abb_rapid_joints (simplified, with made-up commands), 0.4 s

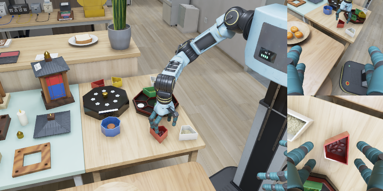R joints 23 42 -39 103 47 -94 38, 433 -238 883, 0 1 -100, 100 -2 0, 75, tips 19 -45 131, 19 45 131, -19 45 132, -19 -46 131. L joints 6 39 13 109 -81 98 -140, 422 236 1096, 11 -83 -54, -96 -22 15, 112, tips 19 66 131, 19 -66 131, -19 -66 131, -19 66 131. Torso joints 803. Base. Camera 944 404 1611, -44 -69 -57, -84 54 0
T_ROB_R: MoveAbsJ [23.1,42.1,-38.8,102.5,47.1,-93.7,38.3], v10, fine, tool0;
T_ROB_R: g_MoveTo 74.7;
T_ROB_R: Set_thumb [18.6,-45.4,131.3];
T_ROB_R: Set_index [18.6,45.5,131.3];
T_ROB_R: Set_middle [-18.6,45.1,131.7];
T_ROB_R: Set_ring [-18.6,-45.6,131.0];
T_ROB_L: MoveAbsJ [6.1,38.9,13.1,109.4,-81.5,97.9,-139.7], v10, fine, tool0;
T_ROB_L: g_MoveTo 111.7;
T_ROB_L: Set_thumb [18.6,66.1,131.0];
T_ROB_L: Set_index [18.6,-66.2,131.0];
T_ROB_L: Set_middle [-18.6,-66.2,131.0];
T_ROB_L: Set_ring [-18.6,66.2,131.0];
Set_torso [803.5];
Set_base [0.0,0.0,0.0];

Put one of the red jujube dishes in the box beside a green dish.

T_ROB_R: MoveAbsJ [23.8,41.5,-39.9,101.8,46.4,-93.6,36.7], v20, fine, tool0;
T_ROB_R: g_MoveTo 74.9;
T_ROB_R: Set_thumb [18.6,-45.7,131.2];
T_ROB_R: Set_index [18.6,45.6,131.2];
T_ROB_R: Set_middle [-18.6,44.9,131.7];
T_ROB_R: Set_ring [-18.6,-45.7,130.9];
T_ROB_L: MoveAbsJ [6.1,38.9,13.1,109.3,-81.4,97.9,-139.8], v10, fine, tool0;
